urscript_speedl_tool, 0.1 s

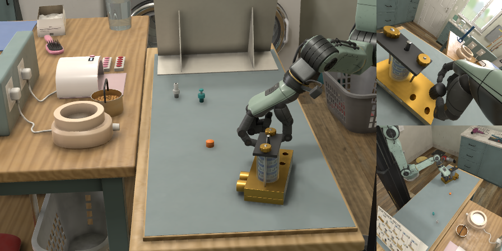R 168 737 1385, 1 100 -2, -99 1 12, 21, tips 14 28 130, 33 83 131, 8 53 84, -14 50 75. Base. Camera 808, -1 44 90, 100 3 0

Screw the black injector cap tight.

speedl(in_tool([0.000, 0.000, 0.000, 0.00, 0.00, 0.00]), a=5)
rq_move(228)
set_thumb([0.001, 0.023, -0.004])
set_index([-0.009, -0.022, -0.004])
set_middle([0.000, 0.000, 0.000])
set_ring([0.000, 0.000, 0.000])
set_base([0.000, 0.000, 0.00])
